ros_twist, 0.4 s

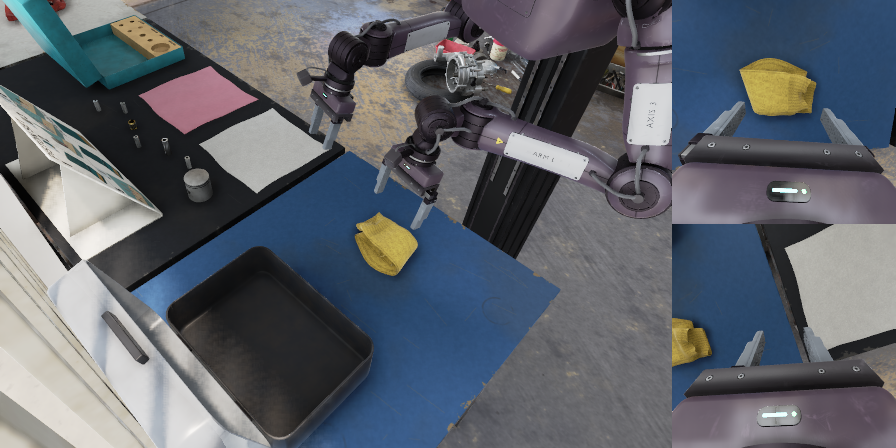R 394 -169 121, 30 4 -95, 13 -99 0, 56. L 323 87 110, 24 3 -97, 21 -98 2, 110. Base. Camera 729 646 820, -28 -59 -75, -92 39 3

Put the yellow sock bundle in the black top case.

right_twist: {linear: {x: 0.000, y: 0.000, z: 0.000}, angular: {x: 0.00, y: 0.00, z: 0.00}}
right_gripper: {position: 0.056}
left_twist: {linear: {x: -0.002, y: 0.024, z: -0.008}, angular: {x: 0.01, y: 0.03, z: 0.00}}
left_gripper: {position: 0.110}
cmd_vel: {linear: {x: 0.000, y: 0.000}, angular: {z: 0.000}}
